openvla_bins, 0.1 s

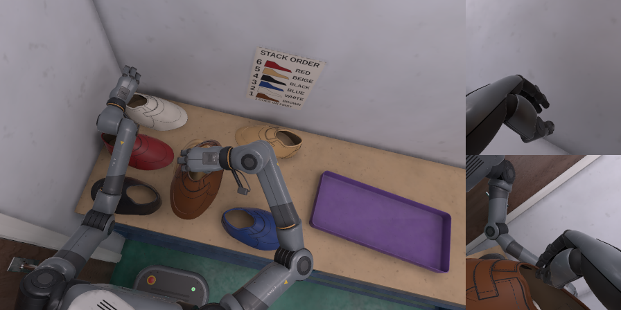R -133 32 896, -49 8 87, -87 -8 -49, 0, tips 17 40 123, 24 54 124, 6 53 124, -13 49 120. L -390 -292 1140, -23 -59 77, -60 71 36, 25, tips 17 -26 123, 25 -68 125, 6 -68 124, -15 -69 121. Camera 1221, 9 -39 -92

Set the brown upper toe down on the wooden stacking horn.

118 127 139 136 129 118 0 128 128 128 128 128 128 128 128 127 128 129 129 128 131 138 119 137 121 68 128 128 128 128 128 128 128 128 128 128 128 128
